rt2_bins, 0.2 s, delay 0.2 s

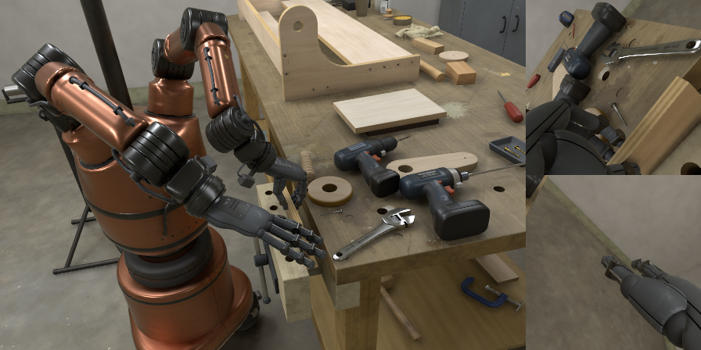R 718 -274 1081, 18 5 -98, 94 28 18, 41, tips 58 74 73, 28 122 78, 5 132 82, -19 125 78. L 600 -44 983, 0 0 -100, -68 -74 0, 7, tips 13 -24 104, 20 -43 104, 2 -43 105, -11 -43 102. Camera 1032 -609 1519, -56 63 -54, 78 61 -10

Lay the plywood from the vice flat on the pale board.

0 128 128 128 128 128 128 127 128 128 128 128 128 128 128 128 128 128 128 128 128 129 160 128 128 128 255 128 128 128 128 128 128 128 128 128 128 128 128
